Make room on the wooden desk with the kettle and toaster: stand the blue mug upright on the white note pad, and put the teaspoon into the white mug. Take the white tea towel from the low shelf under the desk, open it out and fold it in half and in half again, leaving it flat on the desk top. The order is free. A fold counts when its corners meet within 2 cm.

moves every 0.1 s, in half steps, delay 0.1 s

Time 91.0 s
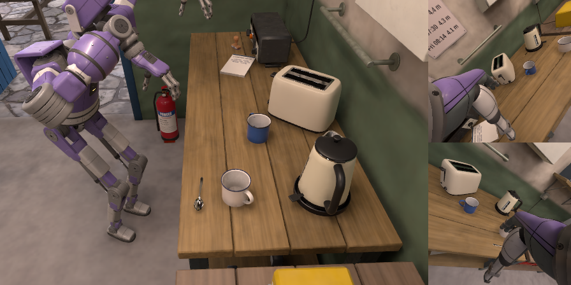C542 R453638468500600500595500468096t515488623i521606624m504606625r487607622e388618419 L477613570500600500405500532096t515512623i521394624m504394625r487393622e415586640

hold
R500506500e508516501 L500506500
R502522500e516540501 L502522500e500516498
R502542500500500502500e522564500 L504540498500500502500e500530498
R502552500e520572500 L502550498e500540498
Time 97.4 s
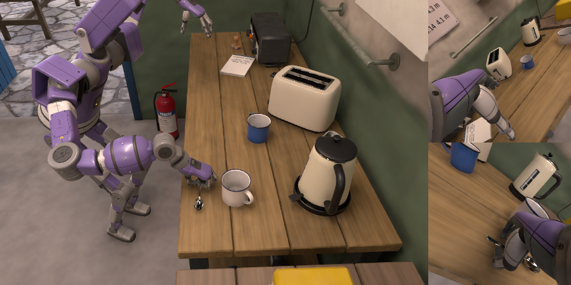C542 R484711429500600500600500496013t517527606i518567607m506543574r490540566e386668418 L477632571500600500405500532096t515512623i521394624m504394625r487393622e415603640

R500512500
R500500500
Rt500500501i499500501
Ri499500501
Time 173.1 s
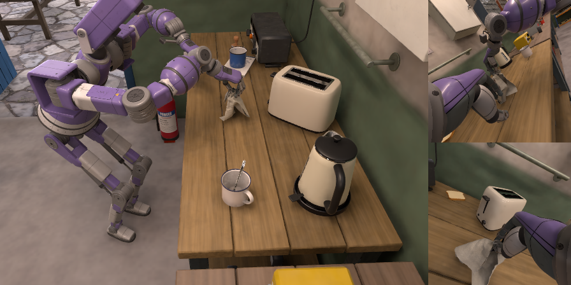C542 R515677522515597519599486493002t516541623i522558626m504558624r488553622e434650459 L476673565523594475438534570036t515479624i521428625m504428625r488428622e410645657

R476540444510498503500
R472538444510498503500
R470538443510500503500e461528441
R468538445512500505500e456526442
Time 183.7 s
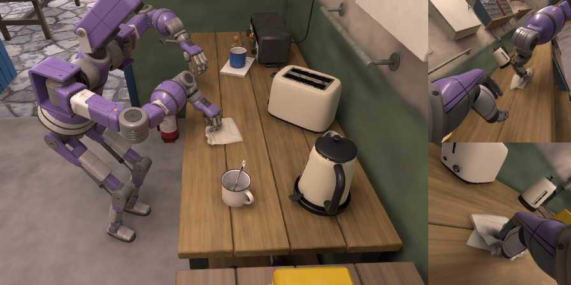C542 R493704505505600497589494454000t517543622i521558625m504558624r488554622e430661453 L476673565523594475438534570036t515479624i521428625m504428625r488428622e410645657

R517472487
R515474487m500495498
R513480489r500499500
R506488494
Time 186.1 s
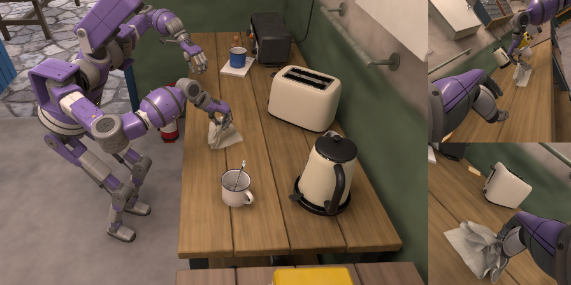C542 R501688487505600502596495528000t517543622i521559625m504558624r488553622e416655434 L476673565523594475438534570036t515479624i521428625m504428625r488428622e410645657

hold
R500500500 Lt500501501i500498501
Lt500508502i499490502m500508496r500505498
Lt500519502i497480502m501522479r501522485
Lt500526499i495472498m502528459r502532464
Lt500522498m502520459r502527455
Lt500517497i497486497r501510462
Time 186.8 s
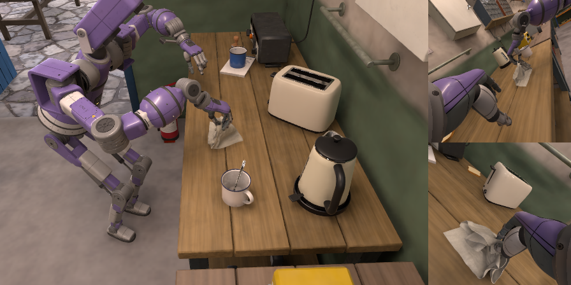C542 R501688487505600502596495528000t517543622i521559625m504558624r488553622e416655434 L476673565523594475438534570056t515500626i517404626m505454595r489456597e410645657

Lm501500488r501501482
Lm500499494r500501493
Lr500500496
R500500500500498498500 L502502496t500494501i500504501
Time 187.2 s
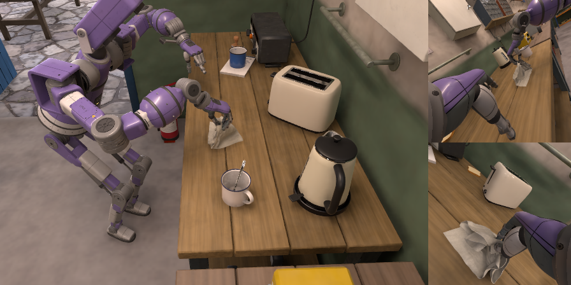C542 R501688487505600502596495528000t517543622i521559625m504558624r488553622e416655434 L476673565523594475438534570071t515512623i515396624m506456575r490461569e410645657

R500500498502494498500 L503504490502500500500t500488501i500510501
R498500496506490496500 L508506481504500502500t500484501i500512500
R498500496511486493500 L513508469504502504500t500487500i500508499
R498502496513482491500e481512484 L515512461506502506500t500488500i500509499
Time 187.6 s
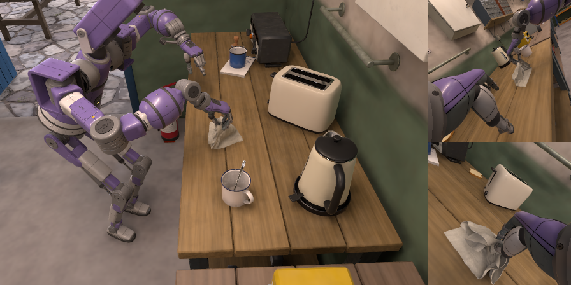C542 R500688487507600505594492532000t517543622i521559625m504558624r488553622e414657432 L477674563522595476437532571051t515499624i515408626m506456574r490460566e417646655

R498502494513480491500 L515514457506502504500t500486500i500512500
R500500494515480489500 L517514457506502504500t500486500i500513500
R498502494515480489500 L517516457508502505500t500489500i500513500
R498500494515480489500 L517514457508502505500t500491500i500512500
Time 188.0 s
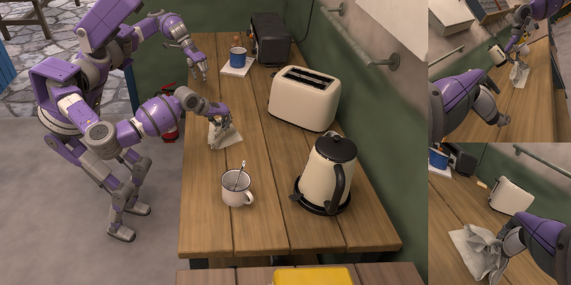C542 R501688486513598516588481544000t517543622i521559625m504558624r488553622e410660429 L481677554517596480437527573029t515483624i515421625m506456574r490460566e431650649

R500500494513480489500 L515514457506502504500t500492500i500510500
R500502494513478489500 L515514457506502504500t500498500i500503500r500500499
R498502494515478489500 L517516457507502507500t500501500i499501500
R498502494515478491500 L518516455507502507500t500501500
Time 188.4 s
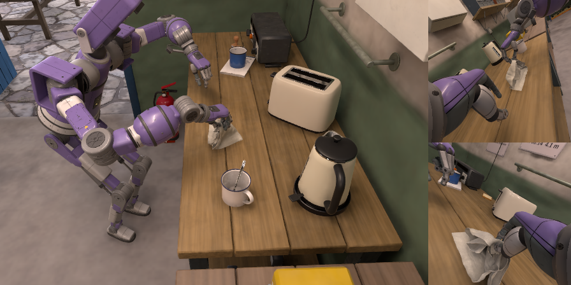C542 R501688485517595528578470554000t517543622i521559625m504558624r488553622e408666429 L484680545513598484438521575017t515476624i516431625m506456574r490460566e443653641

R500502494513480491500 L515514457506502504500t501492499i501508499m500500499
R500500496513480489500 L515514457506502504500t500498500i500502500m500501500
R500500496513480489500 L517514457506502504500t500496499i500504499
R500502496511484493500 L517514457506502504500t499501500i499498500m500500501r500500501e538502455
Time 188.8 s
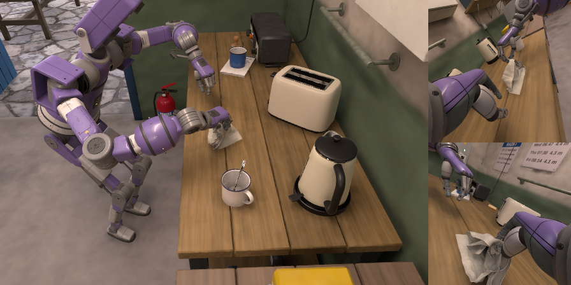C542 R501688485519590539567459561000t517543622i521559625m504557624r488553622e408671430 L487684536509599489438514577012t515473624i516435625m506457574r490460566e452656631

R500502496508488495500 L517514457506502504500
R500500498504492496500 L515514457506502504500i500498501
R500500500 L515514457506502504500
L515516461506502504500
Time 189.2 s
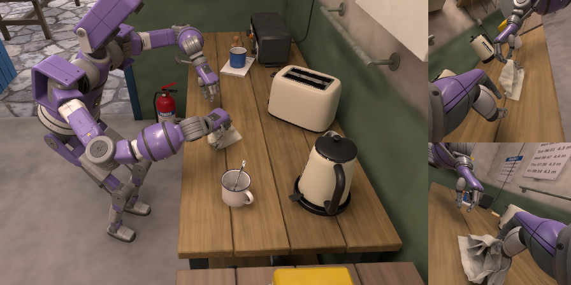C542 R501688484519587545561453564000t517543622i521559625m504557624r488553622e408673432 L490686529506600492439509578013t515473624i515433625m506456575r490460566e458656624

L513516467504502502500
L508518473
L506520478502500500500
L504520480
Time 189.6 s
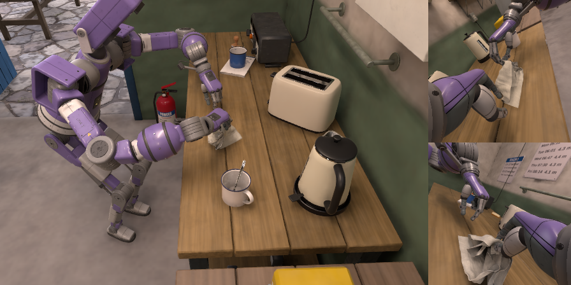C542 R501688484519587545561453564000t517543622i521559625m504557624r488553622e408673432 L493690522503600495440506579014t515473624i515433626m506456575r490460566e462657616

L503520482
L501516486
L501512490
L500506494
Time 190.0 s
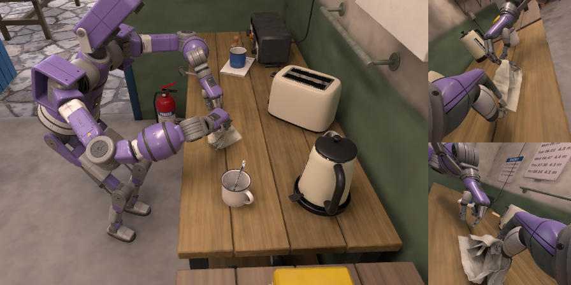C542 R501688484519587545561453564000t517543622i521559625m504557624r488553622e408673432 L493694518503600496439505579014t515473624i515433626m506456575r490460566e463659612

hold
hold
hold
R504498500
R508496499
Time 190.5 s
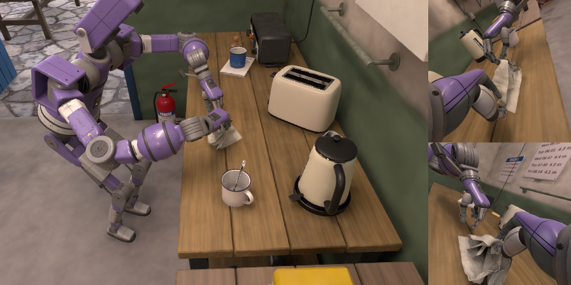C542 R501688484519587545561453564000t517543622i521559625m504557624r488553622e408673432 L493694517503600496440505579014t515473624i515433626m506456575r490460566e464660611

R514494499
R520492498
R526490498
R528490496
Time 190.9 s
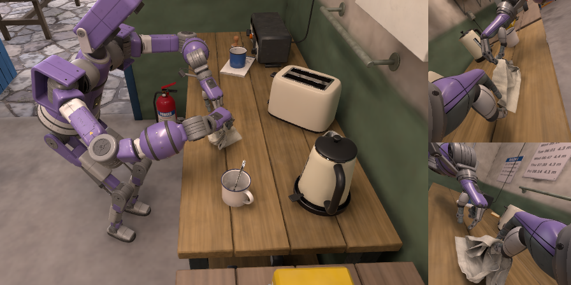C542 R504687484519587545561453564000t517543622i521559625m504557624r488553622e412672434 L493694517503600496439505579014t515473624i515433626m506456575r490460566e464660611

R528490498
R524490498
R518494497
R512496499
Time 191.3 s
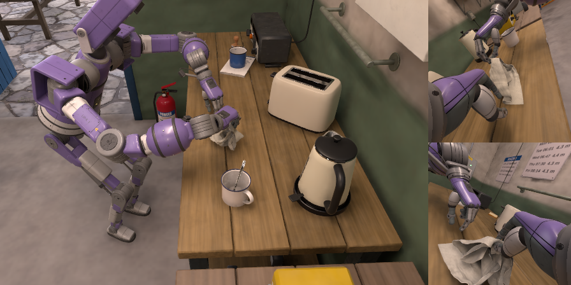C542 R509685483519587545561453564000t517543622i521559625m504557624r488553622e416670437 L493694517503600496439505579014t515473624i515433626m506456575r490460566e464660611

R506498498
hold
R500500500
hold
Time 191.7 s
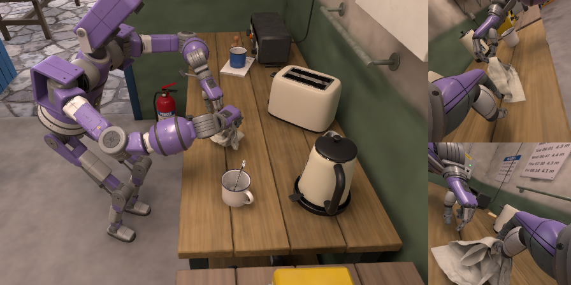C542 R511685483519587545561453564000t517543622i521559625m504557624r488553622e417669439 L493694517503600496440505579014t515473624i515433626m506456575r490460566e464660611

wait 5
L497504492500496500500t500502501i499498500
L493508483498490500500
L486514471498484500500t500502500i500498500
L483518461500480500500
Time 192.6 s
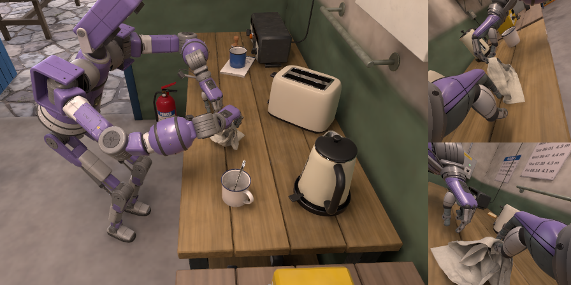C542 R511685483519587545561453564000t517543622i521559625m504557624r488553622e417669439 L493695516503600496437505577016t515475625i515431626m506456575r490460566e464661610

L483522457500478500500e516506453
Re498494496 L487524459500480500500e512508455
L494524469500486498500
L500524480500492500500
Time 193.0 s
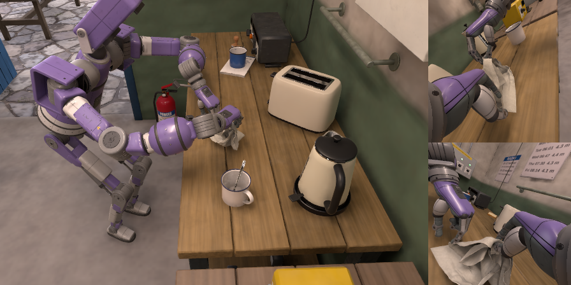C542 R511685483519587545561453564000t517543622i521559625m504557624r488553622e417669438 L490699507504600496426506568017t515476624i515431626m506456575r490460566e467662601

L503520490
L504514494
hold
hold
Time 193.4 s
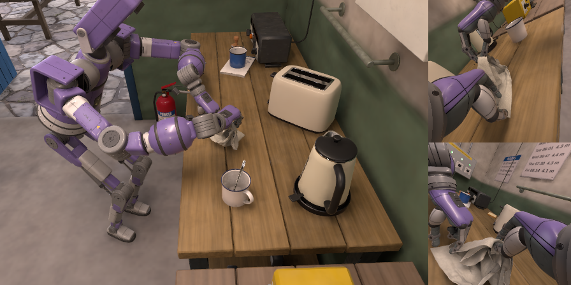C542 R511685483519587545561453564000t517543622i521559625m504557624r488553622e417668438 L490704504504600496424505565017t515476624i515431626m506456575r490460566e467665598

hold
L498500500500508498500
L496500498500516498500
L496502496500520500500
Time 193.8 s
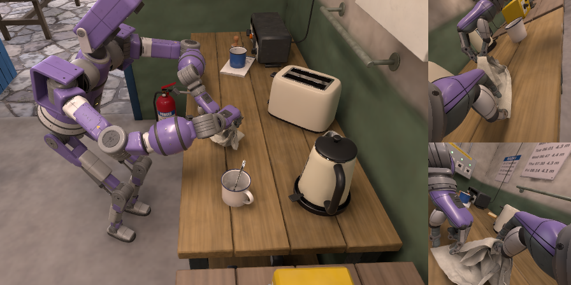C542 R511685483519587545561453564000t517543622i521559625m504557624r488553622e417668438 L490704504504600496425506566017t515476624i515431626m506456575r490460566e467665598

L496504496500518500500
L498506498500512500500
L498508500
hold
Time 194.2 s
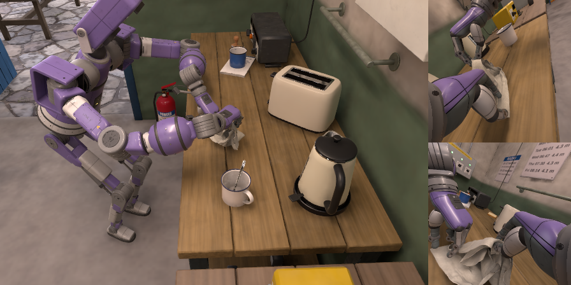C542 R511685483519587545561453564000t517543622i521559625m504557624r488553622e417668438 L489704504504600496434506575017t515476624i515431626m506456575r490460566e467665599

hold
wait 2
L502502502
L502508502
L502512500
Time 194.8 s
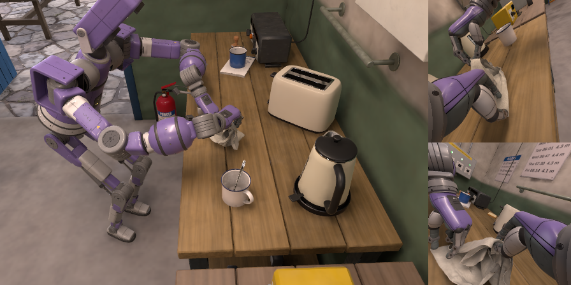C542 R511685483519587545561453564000t517543622i521559625m504557624r488553622e417668438 L489705504504600496434506575017t515476624i515431626m506456575r490460566e467666600

L502512500
L500500500
hold
hold
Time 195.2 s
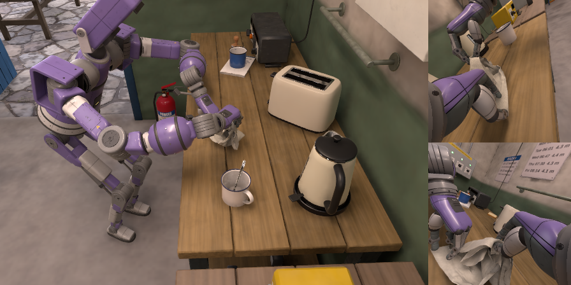C542 R511685483519587545561453564000t517543622i521559625m504557624r488553622e417668438 L489706504504600496434506575017t515476624i515431626m506456575r490460566e466666599

hold
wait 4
Lt501498501i500503500
L500502500t501495501i500505500
L500504500
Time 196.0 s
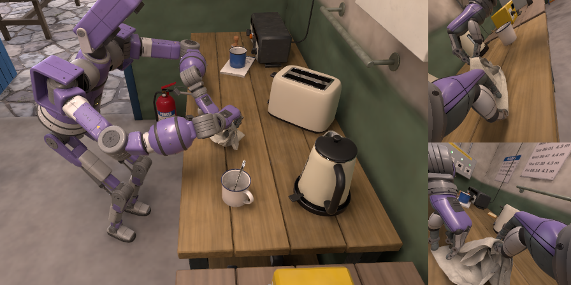C542 R511685483519587545561453564000t517543622i521559625m504557624r488553622e417668438 L489706504504600496434506575017t515476624i515431626m506456575r490460566e466666599

L500506500t501492498i501508498m500500499r500500499
Lt501485496i502515496m500500497r500500497
Lt501486496
Lt501492498i501507498m500500497r500500497
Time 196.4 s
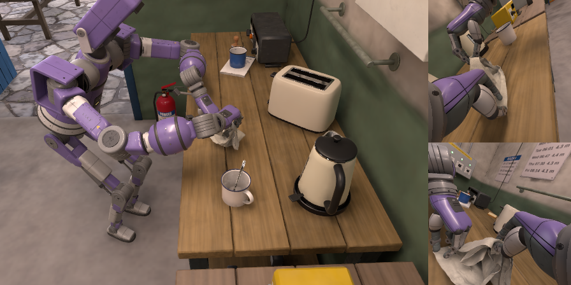C542 R511685483519587545561453564000t517543622i521559625m504557624r488553622e417668438 L489706504504600496434506575000t516464623i517444623m506456573r490460565e466666599

L500502500t499509503i498489503m500500502r500500502
L500504500t499507503i498493503
Lt500505502i499496502
Lt500495498i501509497m500500499r500499499
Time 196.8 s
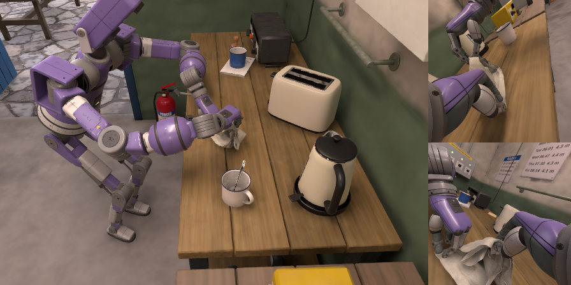C542 R511685483519587545561453564000t517543622i521559625m504557624r488553622e417668438 L489706504504600496434506575000t516462623i516440625m506456573r490460565e466667599

Lt501487496i503517494m500500497r500500497
Lt501486495i503516494
Lm500500497r500500497
L502504500t502488495i502511495m500500497r500500497
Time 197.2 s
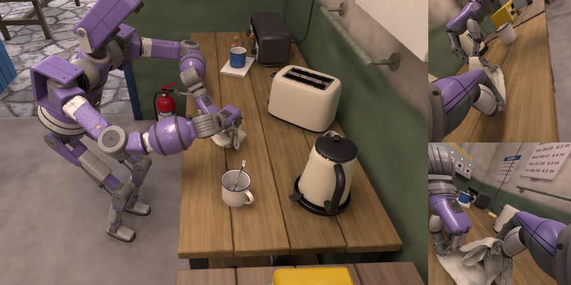C542 R511685483519587545561453564000t517543622i521559625m504557624r488553622e417668438 L489707504504600496434506575000t515458622i517448623m507456570r490460562e466667599

L502506500m500500497
Li502512495m500500497r500499497
Lm500500497
Lm500500497r500499497
Lm500500497r500499497
Lt501487495m500500497
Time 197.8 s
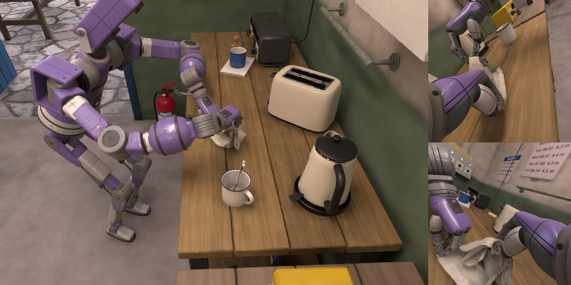C542 R511685483519587545561453564000t517543622i521559625m504557624r488553622e417668438 L489707504504600496434506575000t516458622i518449623m507456566r490459559e466667600

L500500500m500499498r500499498
L500498500m500499498r500499499
L500496498i501513494
L500490500
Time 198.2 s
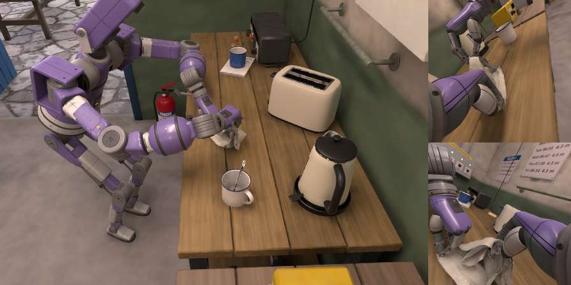C542 R511685483519587545561453564000t517543622i521559625m504557624r488553622e417668438 L489707504504600496434506575000t515457622i518448623m507455563r490457556e466667599

L500482500
L500482500
L500486500t500505502i498495502m500501509r500502508
Lt500502502i498498502m500501512r500503511
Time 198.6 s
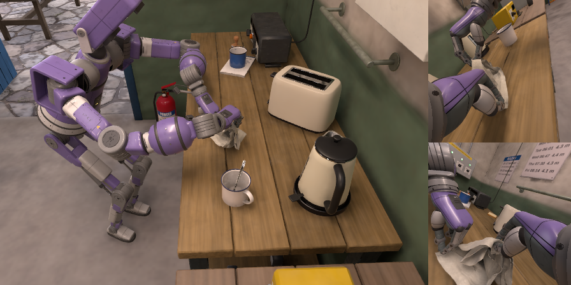C542 R511685483519587545561453564000t517543622i521559625m504557624r488553622e417668438 L489704504504600496434506575000t515458622i518448623m507455562r490457556e467665599

Lt500501502i499499502r500502509
Lt500498501i500503501
R500502500500502500500 L500498500498500498500t500497501i500504500
R502504498498504500500 L502496498494500496500t501494498i501508497m500500499
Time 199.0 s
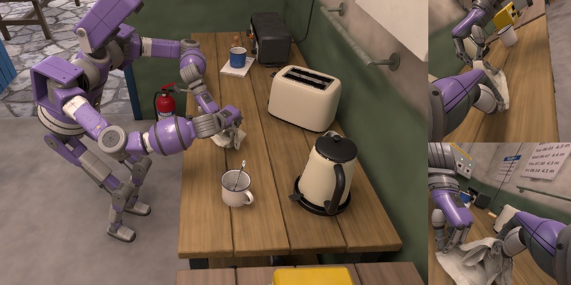C542 R511685483519587545561453564000t517543622i521559625m504557624r488553622e417668438 L489703504504600496434506575000t515460624i516446626m507456574r490460566e467665599

R504510494498508498500 L502492496489500491500t502485495i503516494m500500497r500500497
R507514493496512496500 L504488494483500485500
R509518491496516496500 L505486492479500482500t501495499i501505499m500500497r500500497
R509518493496516496500 L505484492478500480500m500500497r500500497
